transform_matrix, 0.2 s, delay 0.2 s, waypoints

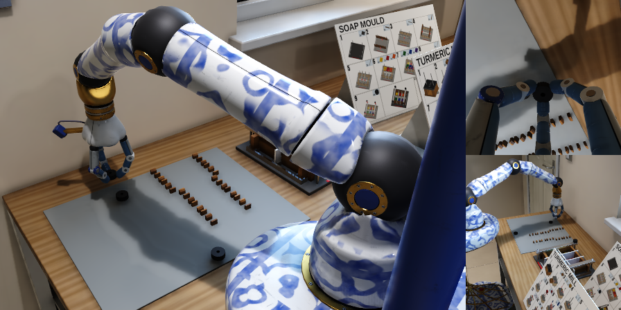R 665 22 54, 0 0 -100, 36 -93 0, 21, tips 0 -19 146, 15 9 146, -16 9 146. Base. Camera -131 470 662, 57 -62 -54, -73 -68 1
matrix: 0.931 0.364 -0.001 0.665 0.364 -0.931 0.001 0.022 -0.001 -0.002 -1.000 0.054; gripper: 0.021; thumb: 0.000 -0.019 0.146; index: 0.015 0.009 0.146; middle: -0.016 0.009 0.146
base: 0.000 0.000 0.000

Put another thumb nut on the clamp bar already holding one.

matrix: 0.754 0.657 -0.001 0.633 0.657 -0.754 -0.001 -0.009 -0.001 0.000 -1.000 0.114; gripper: 0.006; thumb: 0.000 -0.007 0.141; index: 0.002 0.001 0.138; middle: -0.003 0.001 0.139
base: 0.000 0.001 0.000
